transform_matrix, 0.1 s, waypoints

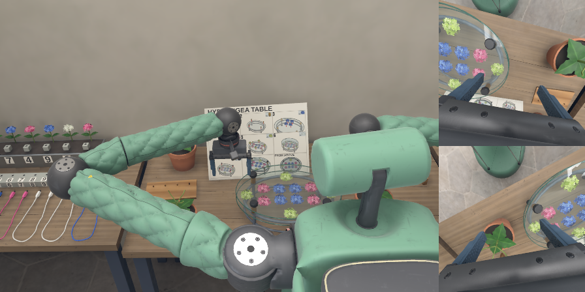R 481 -112 236, 0 0 -100, 26 97 0, 110. L 572 290 228, 0 -1 -100, 5 100 -1, 110. Camera -555 257 1168, 80 5 -59, 1 -100 -7
right matrix: -0.967 0.256 0.002 0.481 0.256 0.967 0.002 -0.112 -0.002 0.003 -1.000 0.236; gripper: 0.110
left matrix: -0.999 0.048 0.002 0.572 0.048 0.999 -0.006 0.290 -0.003 -0.006 -1.000 0.228; gripper: 0.110

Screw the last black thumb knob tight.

right matrix: -1.000 0.018 0.002 0.465 0.018 1.000 -0.004 -0.170 -0.002 -0.004 -1.000 0.268
left matrix: -0.982 -0.187 0.001 0.511 -0.187 0.982 0.000 0.340 -0.001 0.000 -1.000 0.258
